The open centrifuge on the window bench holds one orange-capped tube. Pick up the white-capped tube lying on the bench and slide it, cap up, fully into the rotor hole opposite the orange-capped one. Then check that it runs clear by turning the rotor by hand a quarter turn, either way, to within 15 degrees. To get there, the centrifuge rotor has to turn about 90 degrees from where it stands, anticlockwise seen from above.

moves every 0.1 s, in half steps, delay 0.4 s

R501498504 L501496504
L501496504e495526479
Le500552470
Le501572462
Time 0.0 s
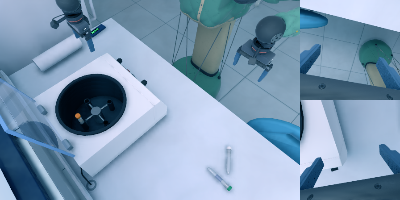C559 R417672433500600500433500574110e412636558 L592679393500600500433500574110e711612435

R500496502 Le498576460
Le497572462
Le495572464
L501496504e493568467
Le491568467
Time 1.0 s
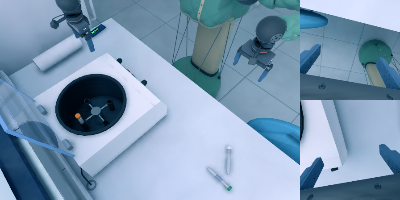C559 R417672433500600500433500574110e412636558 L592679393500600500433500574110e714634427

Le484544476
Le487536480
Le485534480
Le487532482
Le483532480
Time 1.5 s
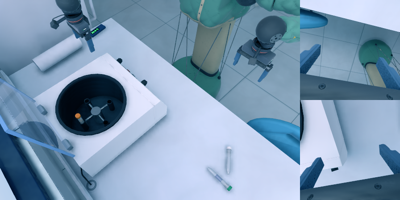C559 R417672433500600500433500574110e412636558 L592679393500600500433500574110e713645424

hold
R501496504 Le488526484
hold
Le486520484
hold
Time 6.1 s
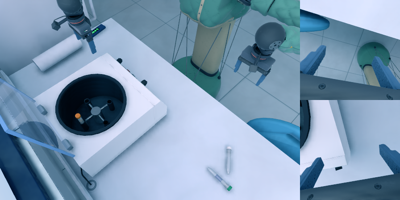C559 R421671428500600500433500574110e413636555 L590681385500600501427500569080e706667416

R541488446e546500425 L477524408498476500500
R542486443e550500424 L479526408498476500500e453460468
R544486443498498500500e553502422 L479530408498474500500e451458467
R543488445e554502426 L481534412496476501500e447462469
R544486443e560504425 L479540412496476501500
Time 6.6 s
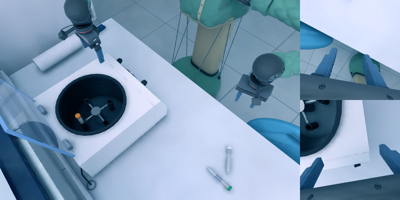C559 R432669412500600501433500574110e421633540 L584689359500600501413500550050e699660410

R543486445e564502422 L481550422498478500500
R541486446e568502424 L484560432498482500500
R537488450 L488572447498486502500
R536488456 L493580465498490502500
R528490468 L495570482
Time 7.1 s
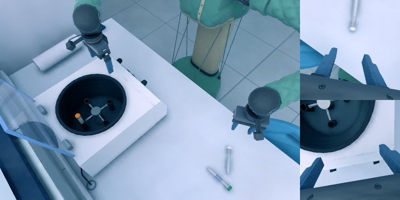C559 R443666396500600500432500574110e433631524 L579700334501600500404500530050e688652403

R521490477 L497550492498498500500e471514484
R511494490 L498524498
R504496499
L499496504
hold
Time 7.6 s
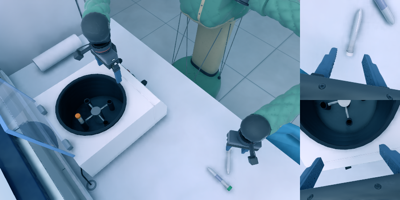C559 R452664383500600500432500574110e446630511 L577720323500600500402500521050e680651398

hold
L502496502
L503494504
R501494508 L503492506
R501494508
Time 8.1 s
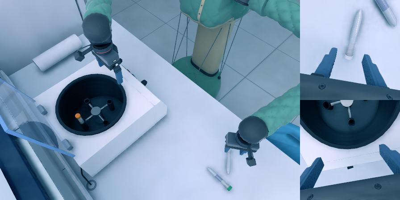C559 R453664382500600500432500574110e448630509 L576722323500600500402500520050e679652397

hold
hold
hold
L493514483
L487534465
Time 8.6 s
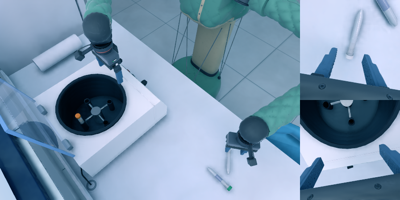C559 R453664383500600500432500574110e447630509 L577722323500600500402500520050e680653398

L484548462
L488554469500502500500
L492550485
L498540498
L503522504
hold
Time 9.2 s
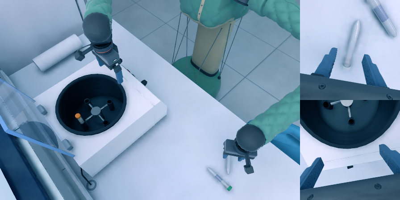C559 R453664382500600500432500574110e448630509 L574729317500600500402500520050e674652395

hold
hold
R500498502500500500460 L498496502500498500460
R501498504500500500460 L498496502500498500460
R501498504500500500460 L501496504500500500460
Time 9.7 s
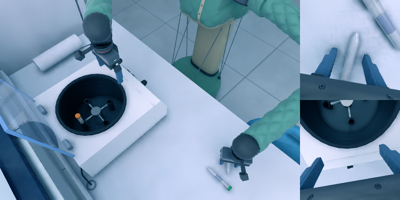C559 R453663383500600500432500574110e447630509 L574738314500600500402500521050e671654393

R501496504500500500460 L501496504500500500460
R501496506498500500474 L501498504500500500477
R501496506
R499496504500500500500
hold
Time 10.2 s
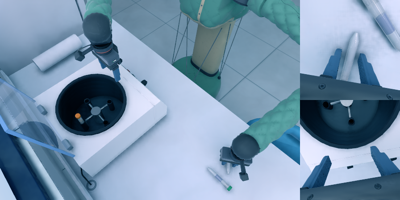C559 R453664382500600500432500574070e448630509 L573738314500600500402500521023e670654393

R503496504 L500492502
R508496501495500497500 L500466502
R516492498493500493500 L499432504
R521490495491500491500 L497406507
R527488492488500490500 L491396509502496502500e483480494
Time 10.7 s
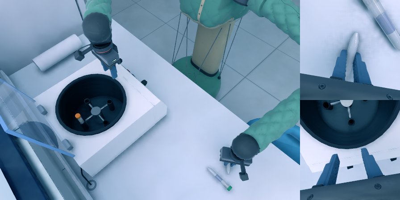C559 R453664382500600500432500574044e448630509 L573738314500600500402500521014e670654393

R529488490486500488500 L476394516505490505500e475474492
R529488488484500486500 L459402524509486507500e464468489
R529488488484500486500e508518487 L442416535514482510500
R529488488486500486500e510514486 L431426540518476512500
R533486489486500488500e510516486 L424440545520474511500
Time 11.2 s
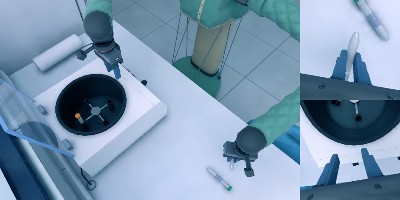C559 R458662380506600493433509573044e446631510 L573721315499600500402499519014e672651394

R533486489486500488500 L424452545522472511500
R533484487484500486500 L422456546522472513500
R533486487484500486500 L422456546522472513500
R531486490484500486500 L422456546522474511500
R529486490486500486500 L422456546523474509500e441486484
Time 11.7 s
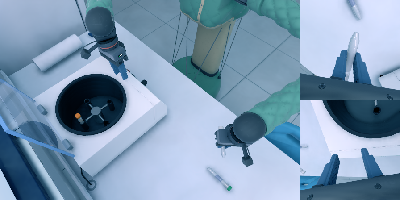C559 R465660376518596480435527571044e443634512 L557700323489599512401489500014e666644392

R531484490486500486500 L420456546525474508500e439486484
R531484490486500486500 L424454545525474507500e441488486
R531484490484500486500 L424456545527474506500e439490486
R531486488484500488500 L424454545527476506500e439494486
R531484488486500488500 L422454546527476506500e437494487
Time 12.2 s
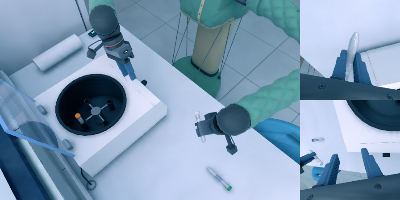C559 R474657372529590468439544566044e441639513 L536690334475593527406483472014e656641389

R529484490486498488500 L424456545527478504500e438492489
R525488492488500490500 L425456543527478504500
R520488495488500490500 L429458540527480502500
R518488495491500491500 L442464535523484503500
R514492498493500495500 L456472529516488502500
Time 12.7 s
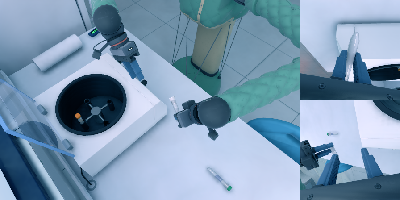C559 R482654368540581457445559560044e439644513 L515679345462583542416488447014e646637387

L476482518510492501500
R505494503
L501494504500500502500
L501496504
hold
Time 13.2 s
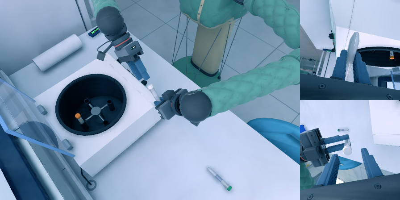C559 R487652365546573450450568554044e439648513 L497670354453572552426499433014e636636386

hold
R499496504 L499496504
R499496504
L501496506
hold
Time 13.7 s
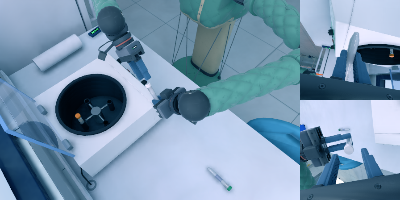C559 R487651365546573450450568554044e439649513 L497669354452570552427500432014e636636386

L501496504
hold
R506504499500500498500
R516516488499500496500
R523526479
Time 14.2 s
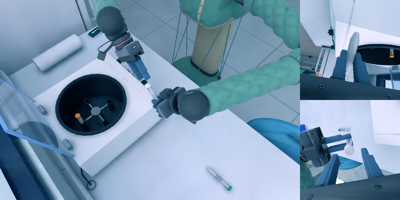C559 R487651365546573450450568554044e439649513 L496669355452570552427500432014e636636386

R521526479
R516520486e527514476
hold
hold
hold
hold
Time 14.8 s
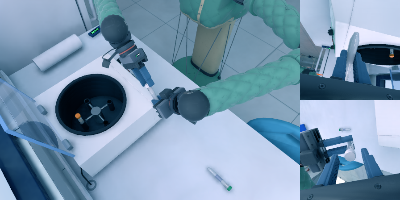C559 R491657361547572450452569554044e442652509 L496669354452570552426500432014e636636386

hold
hold
R504498501
hold
hold
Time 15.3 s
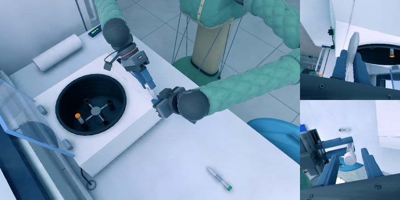C559 R491658360547572449452569554044e442652509 L496669355452570552426500432014e636636386

hold
R501496504498500500460
R501496504498500500460
R501496504500500500460
R501496504500500500475
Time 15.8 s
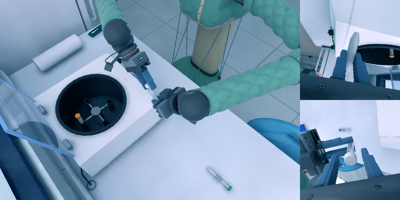C559 R492658360547572450452569554044e442652509 L496669355452570552427500432014e636636386

hold
hold
R501494504
hold
hold
hold
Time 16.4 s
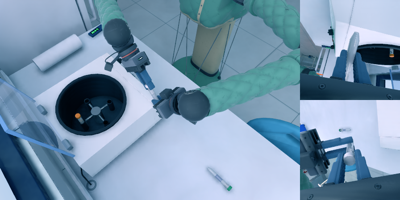C559 R492658360547572449451569553019e442652509 L496669355452570552427500432014e636636386

hold
hold
R499494506
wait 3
L501498504498500498536
hold
L501498504
L501496504500500500500
Le477500497
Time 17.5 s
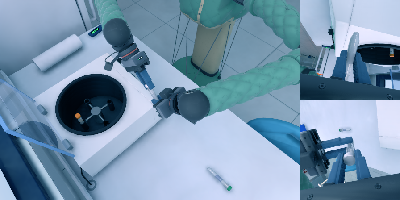C559 R492658360547572449451569553019e442652509 L496669355452570552427500432014e636636386

hold
R489496508505500503500 L507482495
R466496517511500508500 L521464479498502500500
R445496526516500516500 L527456466492506499500
R430494532521500521500 L521464461481512497500
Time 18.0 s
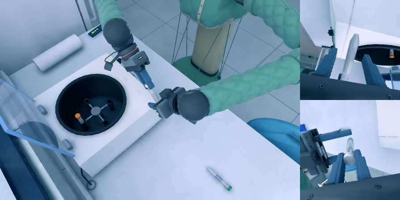C559 R492658360547572449451569553019e442652509 L496669355452571552427500432050e636636386

R420494534525500523500e530454482 L509480466473516496500
R418496534525500523500e533454479 L498494474469520494500
R420496534526500525500 L493504479471520494500
R420496536526500525500 L491506481471520492500e443482500
R420498536526500525500 L493506481471522492500
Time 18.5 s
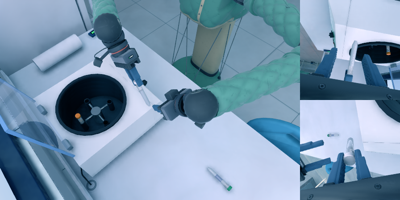C559 R479658365538583460444555562019e442646510 L501662347456576548422495437050e635633386

R422502535526500525500 L493504483473522492500
R428516533523500523500 L492506483475522492500
R432536532523500523500 L491506481474524490500
R445556526521500519500e538516466 L491506481474524490500
R470568516514500514500 L491504481476524489500
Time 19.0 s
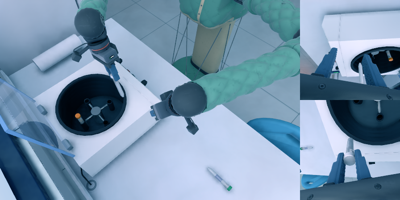C559 R455658374516597483434523572019e448633508 L499664339470590532410486458050e625626387

R489570510507500509500 L493502481476524487500
R497560507505500505500 L493502481476524487500e440490505
R499540506 L493502483478524485500e436490505
R503514506 L493502483480522485500e436494505
L494500485482522486500
